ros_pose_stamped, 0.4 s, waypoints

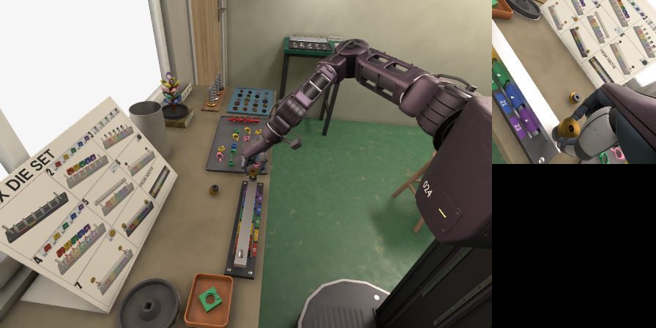R 475 -204 76, -1 -1 -100, 94 33 -1, 13, tips 13 21 104, 12 56 105, 6 38 53, -8 34 48, -18 34 43. Camera 444 370 568, 7 -77 -63, -99 -12 3
pose: {position: {x: 0.4754, y: -0.2037, z: 0.0764}, orientation: {x: -0.579, y: -0.815, z: 0.004, w: 0.001}}
gripper: {position: 0.0127}
thumb: {thumb_x: 0.0130, thumb_y: 0.0214, thumb_z: 0.1043}
index: {index_x: 0.0124, index_y: 0.0560, index_z: 0.1053}
middle: {middle_x: 0.0057, middle_y: 0.0375, middle_z: 0.0529}
ring: {ring_x: -0.0081, ring_y: 0.0341, ring_z: 0.0479}
little: {little_x: -0.0180, little_y: 0.0345, little_z: 0.0432}

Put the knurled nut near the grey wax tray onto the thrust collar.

pose: {position: {x: 0.4750, y: -0.2036, z: 0.0735}, orientation: {x: -0.575, y: -0.818, z: 0.003, w: 0.002}}
gripper: {position: 0.0125}
thumb: {thumb_x: 0.0125, thumb_y: 0.0203, thumb_z: 0.1043}
index: {index_x: 0.0124, index_y: 0.0565, index_z: 0.1054}
middle: {middle_x: 0.0057, middle_y: 0.0376, middle_z: 0.0529}
ring: {ring_x: -0.0082, ring_y: 0.0342, ring_z: 0.0477}
little: {little_x: -0.0177, little_y: 0.0345, little_z: 0.0432}
